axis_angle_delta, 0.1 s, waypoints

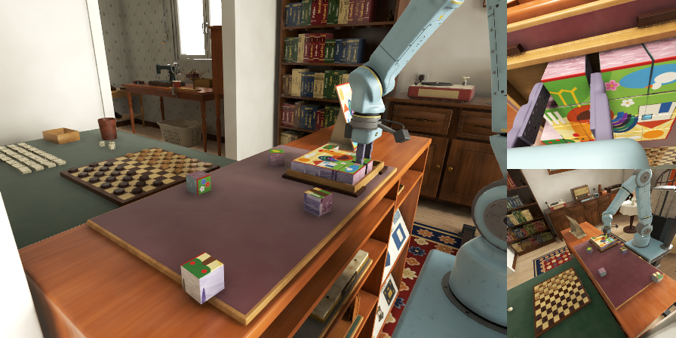R 372 -133 59, 0 0 -100, -2 100 0, 46. Base. Camera 125 609 309, 58 -74 -34, -78 -62 0

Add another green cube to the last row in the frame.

position: 0.2 0.1 2.2
base: 0.0 0.0 0.0
